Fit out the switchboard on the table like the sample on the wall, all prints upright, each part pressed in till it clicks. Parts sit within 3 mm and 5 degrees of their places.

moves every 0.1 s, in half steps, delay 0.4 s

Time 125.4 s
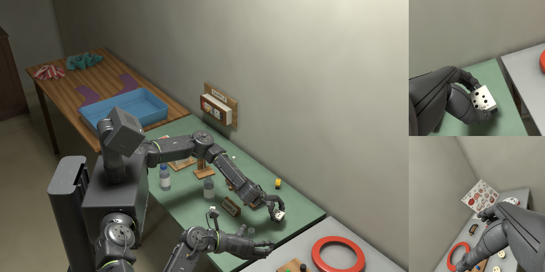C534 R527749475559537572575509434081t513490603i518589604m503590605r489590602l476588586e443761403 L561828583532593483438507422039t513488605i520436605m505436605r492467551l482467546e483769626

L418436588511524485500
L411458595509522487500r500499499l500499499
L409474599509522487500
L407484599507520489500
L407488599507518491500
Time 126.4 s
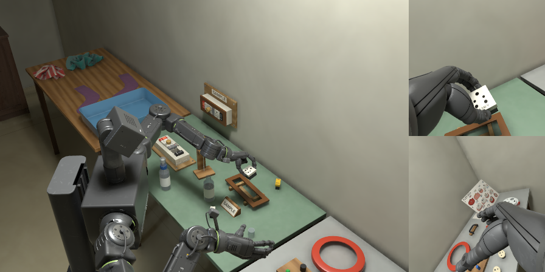C534 R527749476559537572575509434081t513490603i518589604m503590605r489590602l476588586e444761403 L529797618544588483421529445039t513488605i520436605m505436605r492465548l482465543e427755658

L409490599500508500500
L409490599500506502500
L409490599500504502500
L407490601500502502500
L409488601500500504500e532324455
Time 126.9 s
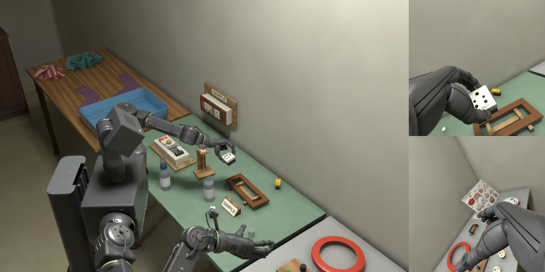C534 R527749476559537572575509434081t513490603i518589604m503590605r489590602l476588586e444761403 L511795638545587481418532453039t513488605i520436605m505436605r492464547l482465543e400752656

L411486601499500506500e564340458
L413488599497498508500e571382467
L411492597495498511500
L409492597495496513500
L407496597495494513500
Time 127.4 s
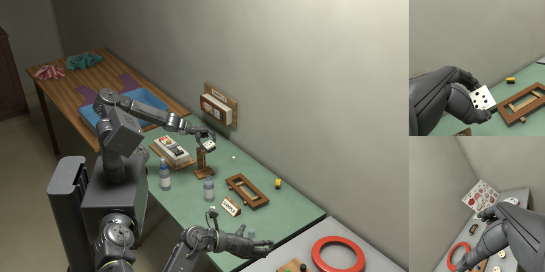C534 R527748476559537572575509434081t513490603i518589604m503590605r489590602l476588586e444761403 L490794662543588480416531455039t513488605i520436605m505436605r492464547l482465543e389725645

L409506597493492515500
L411522595494490517500
L416542590492488517500
L425568579492486517500
L438590568494488517500
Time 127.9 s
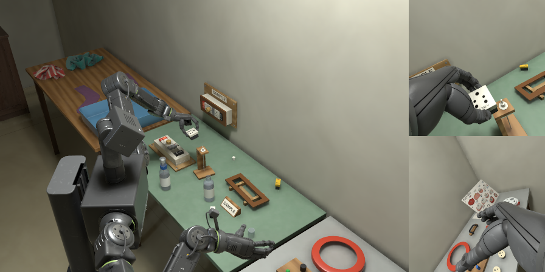C534 R527749476559537572575509434081t513490603i518589604m503590605r489590602l476588586e444761403 L470791684537590478415523452039t513488605i520436605m505436605r492464547l482465543e403708641

L454604549497492510500
L471608531
L485598513
L492580505
L498554500
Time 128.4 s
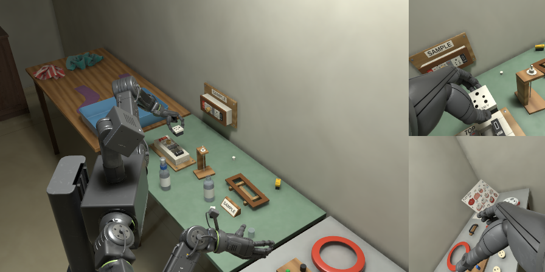C534 R527749476559537572575509434081t513490603i518589604m503590605r489590602l476588586e444761403 L452802704527593475417509444039t513488605i520436605m505436605r492464547l482465543e410717649

L500532498
L500518496
L498512496
L498506498
hold
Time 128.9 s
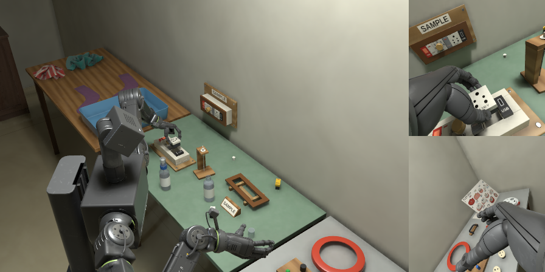C534 R527749476559537572575509434081t513490603i518589604m503590605r489590602l476588586e444761403 L448823709526593475418507443039t513488605i520436605m505436605r492464547l482465543e412734656

hold
hold
hold
hold
L500498496
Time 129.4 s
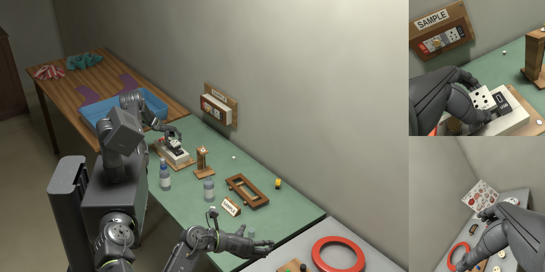C534 R527749476559537572575509434081t513490603i518589604m503590605r489590602l476588586e444761403 L448825709526593475418507443039t513488605i520436605m505436605r492464547l482465543e412735656

hold
L498496496
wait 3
L500506496500500502500
L502514496502502504500
L502522496
L500522498
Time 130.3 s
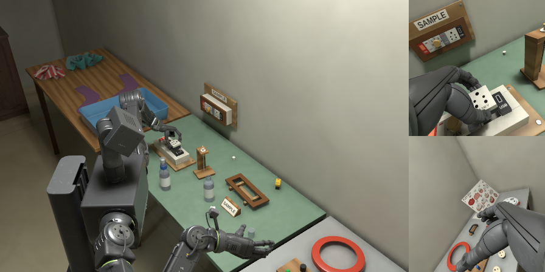C534 R527749476559537572575509434081t513490603i518589604m503590605r489590602l476588586e444761403 L448825708526593475418507443039t513488605i520436605m505436605r492464547l482465543e412735656

L500522498
L498520498
L498518498
L498518498
L498516498
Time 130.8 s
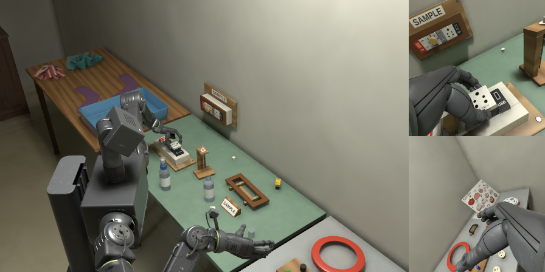C534 R527749476559537572575509434081t513490603i518589604m503590605r489590602l476588586e444761403 L448828708524594475418506444039t513488605i520436605m505436605r492464547l482465543e413737656

L498514498
hold
hold
hold
hold
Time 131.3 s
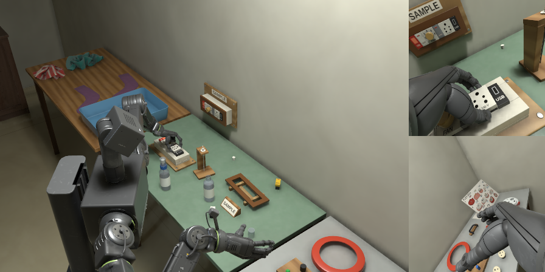C534 R527749476559537572575509434081t513490603i518589604m503590605r489590602l476588586e444761403 L448833708524594475418506444039t513488605i520436605m505436605r492464547l482465543e414741657

Lt501488498i499506499m500506498
Lt499500500i500500501m500501500
L500498498t500501500i500499500m500499500
Lt500502500i500499500m500499500
L498496498t500502500i500498499m500498500
Lt500503500i500497500m500497500
L498494498t500506500i500494500m500494500r500500502l500501503
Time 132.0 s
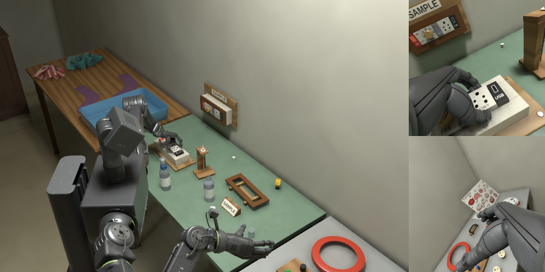C534 R527749476559537572575509434081t513490603i518589604m503590605r489590602l476588586e444761403 L448834708524594475418506444042t513489605i520434606m505435606r492464547l482465543e414742657

L500492498t500503500r500501503
L500484496506498501500i500497500r500502506l500501505
L497476494512498503500t500496500i500502500m500504500r500502507l501501505
L497474492512498503500t500491500i500509500m500510500
L497478492510498501500t500488500i500511500m500512500
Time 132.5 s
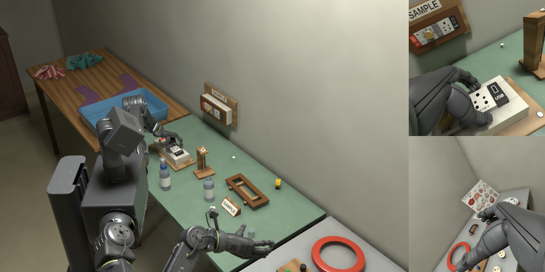C534 R527749476559537572575509434081t513490603i518589604m503590605r489590602l476588586e444761403 L448833708524594476418506444051t513494605i520429606m505430606r492464548l482466544e414741657

L497488494t500489500i500511500m500511500
Lt500490500i500506500m500506500
L498502498t500497500i500505500m500504500
Lt500497500
L498502498t500496499i500505499m500504499
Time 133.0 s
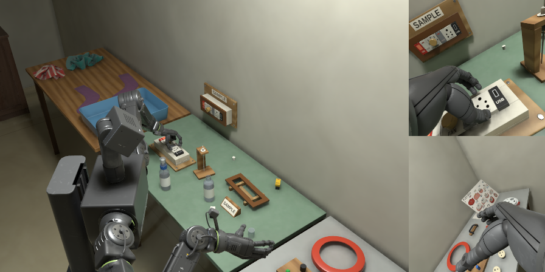C534 R527749476559537572575509434081t513490603i518589604m503590605r489590602l476588586e444761403 L448829707523596483418509443035t513485605i520437606m505438606r492466555l482467550e411735656

L498502498t500498500i500501500m500500499
L500506498
L500510498i500499500
L500516500
L500518500
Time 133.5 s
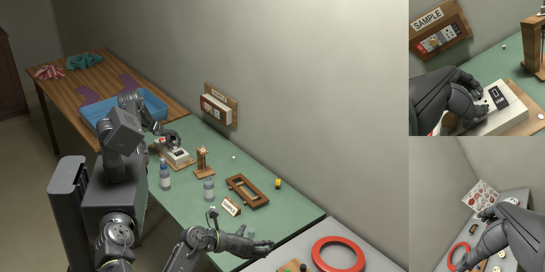C534 R527749476559537572575509434081t513490603i518589604m503590605r489590602l476588586e444761403 L448830707523596483419510443020t513477604i520445605m505445605r492466555l482467550e411735656

L500522500
L502526500t498501500
L504526502
Lm500501501
L504524502500500500500t498501501i500501500m500500501
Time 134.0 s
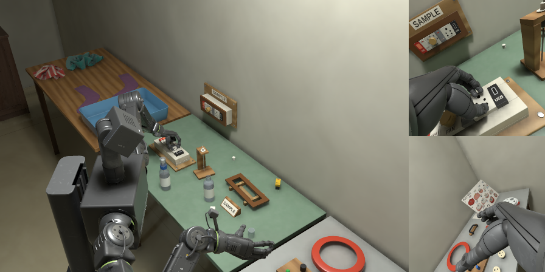C534 R527749475559537572575509434081t513490603i518589604m503590605r489590602l476588586e444761403 L448831707523596483419510443020t514476604i520444605m505444605r492466555l482467550e411736656

Lt499493499i499505499m500503499r500500499l500500499
Lt500485496i499508498m499507498r500500497l500500498
L506520501t500482494i499509497m499508497r500500498
L510498501t499495500i500496502m500497501
L509468493t498527506i501476504m500477505r500500501l500500501
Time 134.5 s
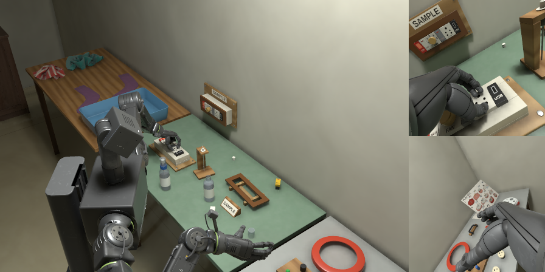C534 R527749475559537572575509434081t513490603i518589604m503590605r489590602l476588586e444761403 L448832707523596484419510443019t515476604i520445605m506443605r492466555l482467550e411737656

L520434478500500498500t498546504i501462502m501464505r500500502
L537408464500500496500t499540500m500468501
L555404449501500494500i500482496l500500501
L570412437501500492500m500493499
L580426430501500492500
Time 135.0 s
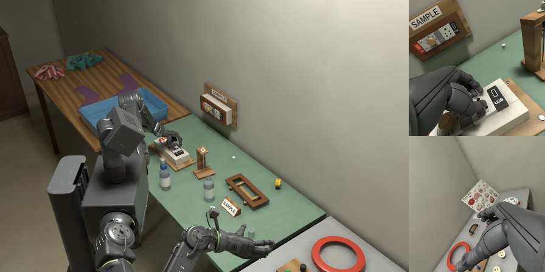C534 R528749476559537572575509434081t513490603i518589604m503590605r489590602l476588586e444761403 L450828706523596484419510443046t513487607i520429608m505428607r492467554l482467549e410733655

L583434426501500492500
L587444421503500494500t500501500
L591454419504500496500
L594468417504502498500
L596480416504502500500
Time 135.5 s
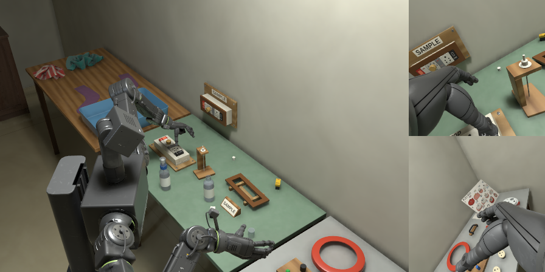C534 R527749476559537572575509434081t513490603i518589604m503590605r489590602l476588586e444761403 L466809693527595485420514442080t513510603i520415606m505411606r492467555l482467550e405717648

L598492416504502504500e469594531
L598502416505502506500e500596538
L599514418507502507500
L599522418509502509500
L599532418509504511500
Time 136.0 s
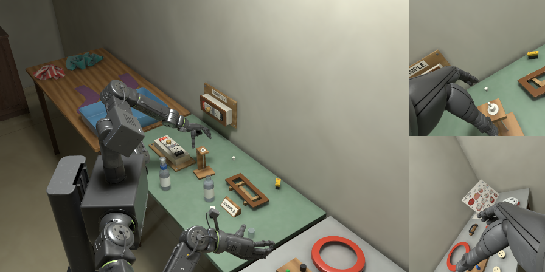C534 R527749475559537572575509434081t513490603i518589604m503590605r489590602l476588586e444761403 L485803676528595488420517443080t513511603i520415606m505411606r492467555l482467550e398720647

L595540421509504513500
L593548423507504515500
L591552425510502517500
L589556425510502519500
L584560428510504519500
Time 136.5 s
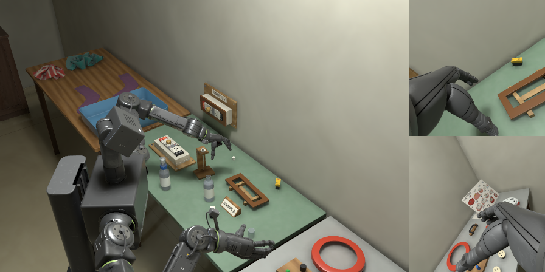C534 R527749476559537572575509434081t513490603i518589604m503590605r489590602l476588586e444761403 L508808658521598493417514446080t513510603i520415606m505411606r492467555l482467550e406740656

L571560439
L554558451
L533550469
L518542482
L507528493500500500500
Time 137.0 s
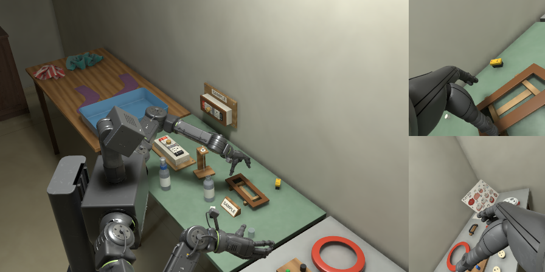C534 R528749476559537572575509434081t513490603i518589604m503590605r489590602l476588586e444761403 L528821641506600499414505449080t513510603i520415606m505411606r492467555l482467550e433758658

L502518496
hold
L498502500
hold
hold
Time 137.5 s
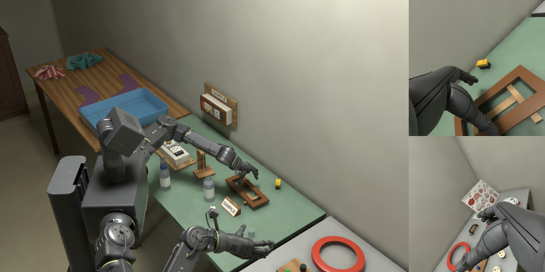C534 R527749476559537572575509434081t513490603i518589604m503590605r489590602l476588586e444761403 L534831636505600500414504449080t513510603i520415606m505411606r492467555l482467550e445768654

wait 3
L498498500
hold
hold
Lt500501499i500495498
Lt500506498i500489496m500496498r499500505l500501501
Lt500513493i499481490m499489493r498492525l501501513
Lt499516489i498477485m498484489r497463541l497483534
Lt499515488i498485489m498484488r497433530l493447532
Li499489491m499488491r498436510l491429507
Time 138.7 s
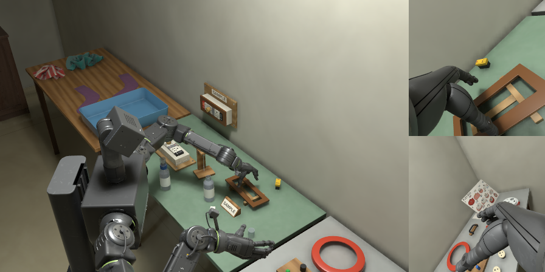C534 R527749476559537572575509434081t513490603i518589604m503590605r489590602l476588586e444761403 L534831636505600500414504449080t513511603i520414605m505411606r492467555l482467550e445768654

Li500493493r501456492l493445489
Lt501502498i501494494l499474483
Li500496495r501491495
Li500497496l501497496
Li500498496
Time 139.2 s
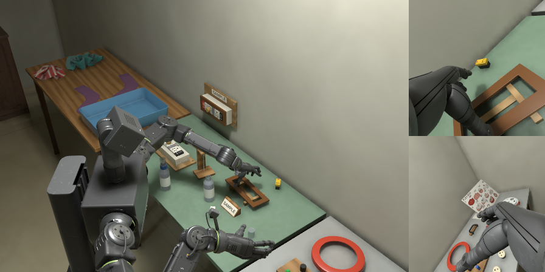C534 R527749476559537572575509434081t513490603i518589604m503590605r489590602l476588586e444761403 L534831636505600500414504449080t512529591i517393594m503392593r488409597l476421588e445768654

hold
hold
L498502500t500500501i500503502m500501501r500501501l500500501
L498512500t500494505i500512509m500506505r500507505l502505505
L498526500t500489509i500513510m500512509r500512509
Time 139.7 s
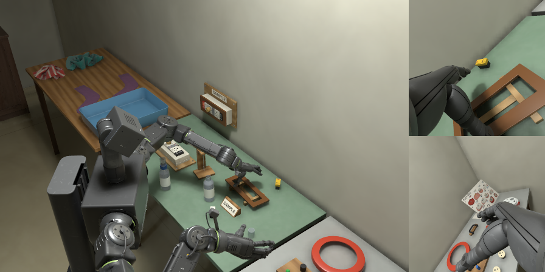C534 R527749476559537572575509434081t513490603i518589604m503590605r489590602l476588586e444761403 L534831636505600500414504449080t513531589i517388591m503389591r489389588l474396571e445768654

L498540500t500493507i500501500m500501500r500506505l501503503
L498546500t500495503i500501500m500501500r500504503l501502503
L498540500t500503498i500503502m500504503r500503502
L498528500t500501499i500504504m500504504l500503503
L496520498t500499500i500504503m500504503
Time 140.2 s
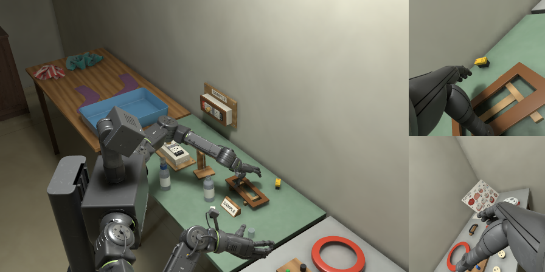C534 R527749476559537572575509434081t513490603i518589604m503590605r489590602l476588586e444761403 L534833636505600500414504449080t513526593i518397596m503395595r489395593l476400575e445769653

L498514498t500497502i500505503m500505503r500504502l500504504
L498510498t500496502i500508504m500506503r500506503l500504504
L498506500t500496502m500505503r500505503l500505504
Lt500496502i500505503m500505503r500504503e504496500
L498502500t500497502i500504502m500504503r500504502l500506504
